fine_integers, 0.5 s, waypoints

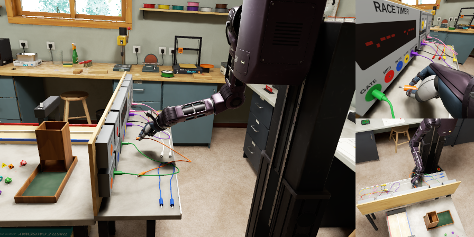R 409 -354 83, 61 10 -79, 8 -99 -7, 1, tips 15 29 105, 17 48 106, 5 37 56, -8 33 51, -18 33 46. Base. Camera 359 706 611, -10 -92 -38, -100 8 6
40864,-35381,8293,-28837,-804,-9879,135,1460,2864,10462,1729,4819,10647,532,3700,5633,-842,3334,5114,-1751,3318,4589,0,0,0

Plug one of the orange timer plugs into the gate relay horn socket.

36443,-24791,10569,-26835,-3220,-8864,0,1736,4462,9861,1633,3204,9908,533,3704,5341,-839,3428,4851,-1774,3421,4322,11,0,4
